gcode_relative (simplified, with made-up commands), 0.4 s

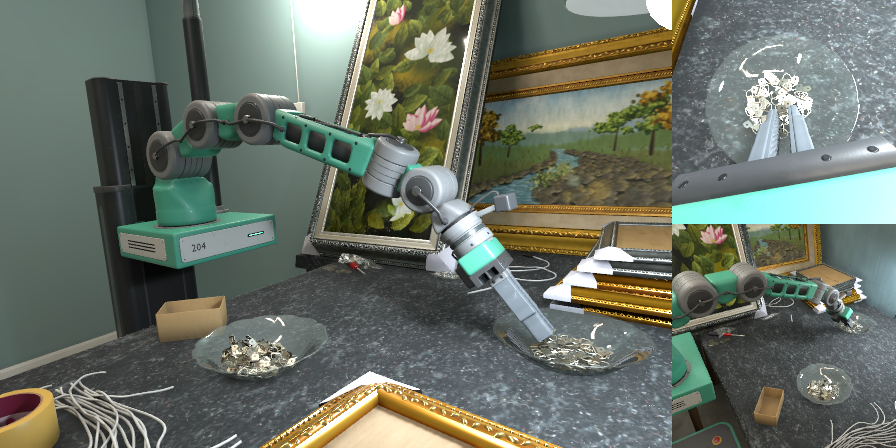R 872 66 41, 63 5 -78, 22 -97 12, 14. Camera 1041 -557 304, -65 74 -16, 76 65 -7

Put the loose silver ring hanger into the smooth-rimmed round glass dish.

G91 G1 X0.0 Y0.1 Z-1.6 A0.0 B0.0 C0.0 S27.7
